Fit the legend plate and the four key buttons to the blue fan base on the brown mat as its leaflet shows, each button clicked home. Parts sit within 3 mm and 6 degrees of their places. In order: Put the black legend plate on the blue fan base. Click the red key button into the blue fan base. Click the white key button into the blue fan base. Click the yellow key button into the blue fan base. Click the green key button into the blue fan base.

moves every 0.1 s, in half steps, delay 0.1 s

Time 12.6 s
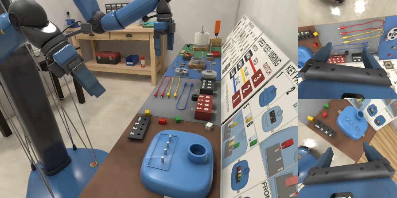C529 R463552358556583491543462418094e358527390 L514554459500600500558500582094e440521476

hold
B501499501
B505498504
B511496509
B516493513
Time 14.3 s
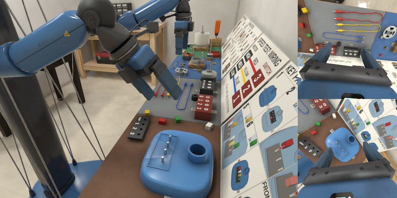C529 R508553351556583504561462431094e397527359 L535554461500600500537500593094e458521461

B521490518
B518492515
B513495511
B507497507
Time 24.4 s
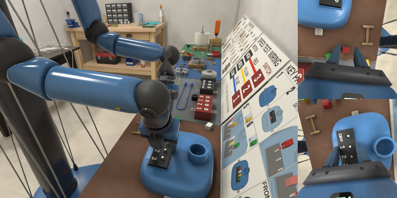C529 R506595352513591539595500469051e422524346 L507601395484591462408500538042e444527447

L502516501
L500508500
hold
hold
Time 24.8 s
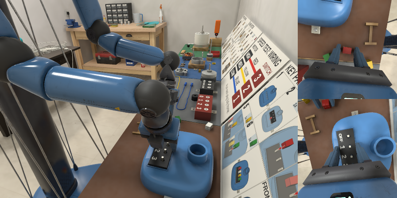C529 R506595352513591539595500469051e422524346 L507605395484591462408500538042e446527446

R500500500500500500510 L499498502500500500472
hold
hold
L500500500
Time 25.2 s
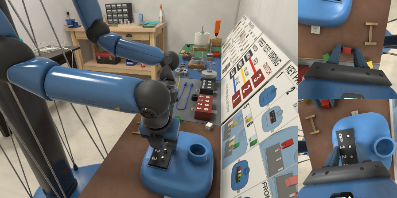C529 R506595352513591539595500469051e423524346 L507605396484591462408500538034e445527447

hold
hold
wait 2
R498486499 L500486497
R497470497 L501468496
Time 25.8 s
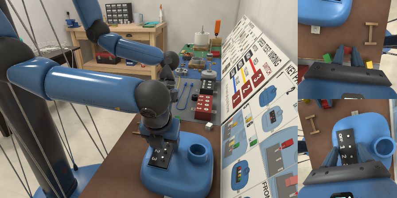C529 R506595352513591539595500469061e423524346 L507605396484591462408500538026e445527446

R490450490500504500500 L500446490
R480438476500508500500 L501428480500498500500
R465442454500514500500 L503422458500496500500
R454452437502522501500 L505430437499496502500
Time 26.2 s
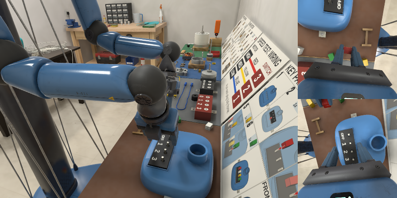C529 R504585349515591538594499466061e418525346 L507594393485591462407500538026e444527447

R447464426502524501500 L508452417499496502500
R446476423500524500500 L511478406500494500500
R451482430499522502500 L511496411
R457484439500520503500 L507504421498496499500
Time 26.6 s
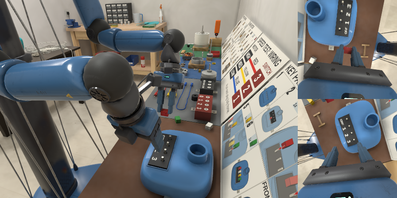C529 R493576334521591536586499450061e408528345 L509583376486591462406500534026e449525440

R462488451500514500500 L506510438
R469490462500510500500 L507514454498498499500
R479492475 L504514470
R487496484499502502500 L503514484
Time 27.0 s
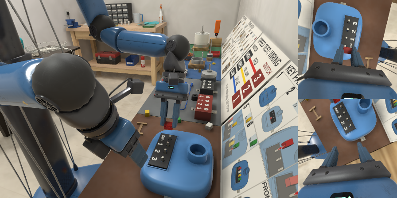C529 R485573322525591533580500440061e403529345 L510585361487591461405500532026e455521432

R493500492 L501508493
R500500497500500500500
hold
hold
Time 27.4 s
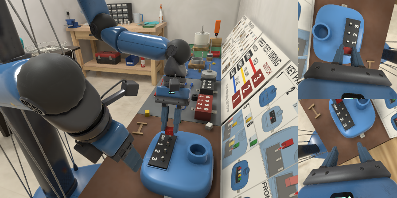C529 R483573320525591533579500439061e402529345 L511587359487591461405500532026e456520430

hold
L502506501
L502510501
L502512501
L499512502
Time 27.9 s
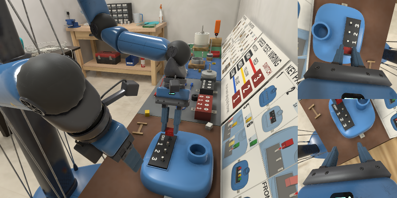C529 R483573320525591533579500439061e402529345 L511588359487591461405501532026e456520430

L500512500
L500510500
L500504500
hold
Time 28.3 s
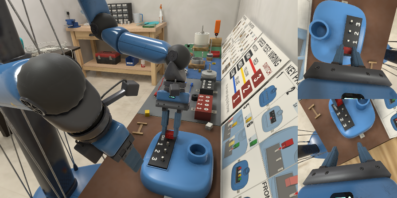C529 R484573320525591533579500439061e403529345 L511591359487591461405500532026e457520430

hold
L500506500
L500512500
L499514502
L499514502
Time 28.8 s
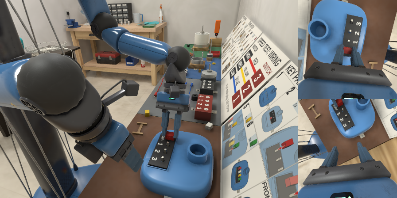C529 R483573320525591533579500439061e403529345 L511592359487591461405501532026e457520430

R500500500 L499514502502500501500
hold
L499506502
L499498502
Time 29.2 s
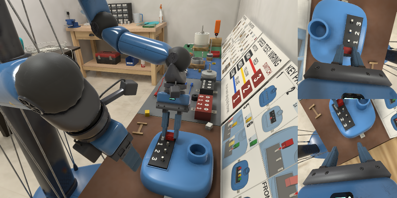C529 R483573320525591533579500439061e402528345 L511592359487591461405500532026e458519429

L499496502
hold
hold
L499498502500500500517
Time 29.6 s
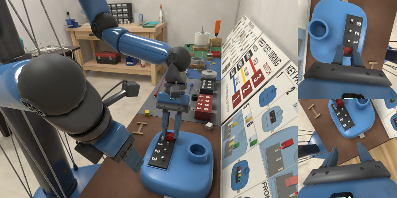C529 R484573320525591533579500439061e402529345 L511592359487591461405500532026e457520430

L500498500
hold
hold
L499500502
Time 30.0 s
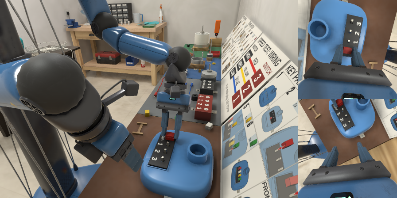C529 R483573320525591533579500439061e402529345 L511592359487591461405500532037e457520429

hold
L500500500
hold
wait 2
L500486500
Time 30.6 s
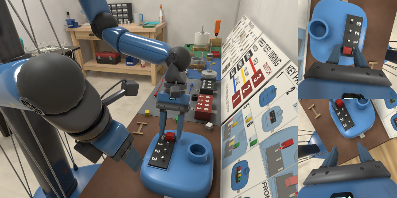C529 R483573320525591533579500439061e402529345 L511592359487591461405500532043e457520429

L503472503500498500500
L517462514500490500500
L537460525500480500500
L552470534502464501500
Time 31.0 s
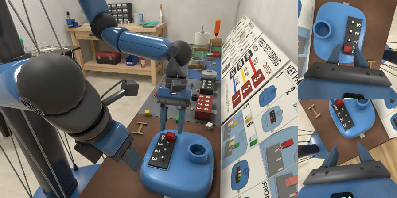C529 R483573320525591533579500439061e402529345 L513587360488591461404500529043e457520431

L560484541502452501493
L563492543503446500500
L564496542503444500500
L564500542501444498500
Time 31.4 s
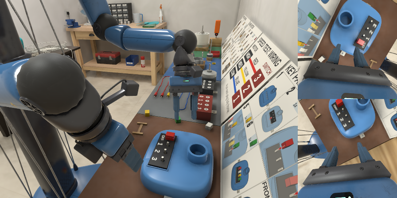C529 R483573320525591533579500439061e402529345 L526582369501592460400499495042e457521435

L564504542501444498500
L561512542503444500500
L561520542503446500500
L552532537502448501500
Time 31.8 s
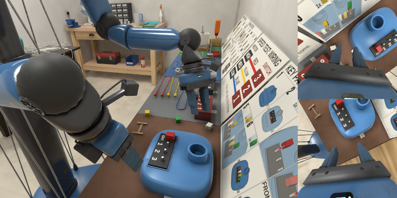C529 R483573320525591533579500439061e402529345 L540584378518592466412499453036e460521436

L544540531502450501500
L529542521503464500500
L515540510501478498500
L506530505501488498500
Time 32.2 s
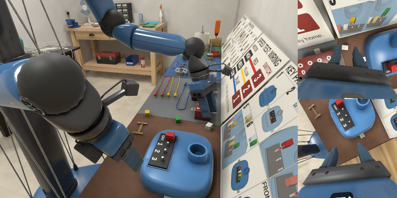C529 R483573320525591533579500439061e402529345 L550592385527593475433499426036e464518435

L503518503
L502508501
hold
hold
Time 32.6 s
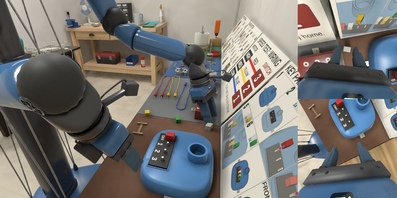C529 R483573320525591533579500439061e402529345 L551597386529593477437500422036e466517434

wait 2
L498510499
L497520500
L497528500
L498530499
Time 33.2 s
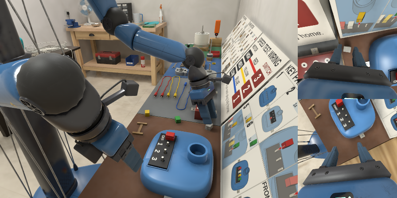C529 R483573320525591533579500439061e402529345 L551599386529593477437500422036e467516434

L498524499
L500516500
L499508502
hold
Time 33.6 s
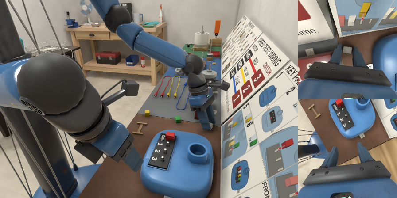C529 R483573320525591533579500439061e402529345 L550605386529593477437500422036e470514432

hold
L500500500500500500479
hold
hold
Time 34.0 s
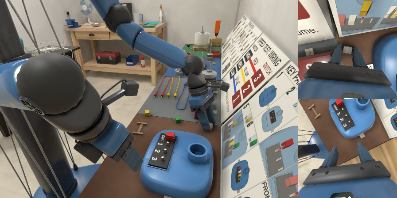C529 R483573320525591533579500439061e402529345 L550605386529593477437500422036e470514432

hold
hold
hold
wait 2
L498486499
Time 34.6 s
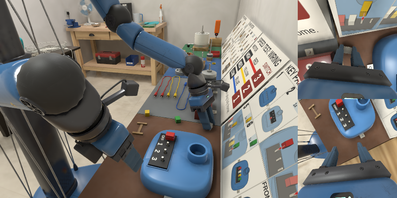C529 R483573320525591533579500439061e402529345 L550605386529593477437500422026e470514432

L495468496500502500500
L491448492500510500500
L484434487499520502500
L472430477499536502500
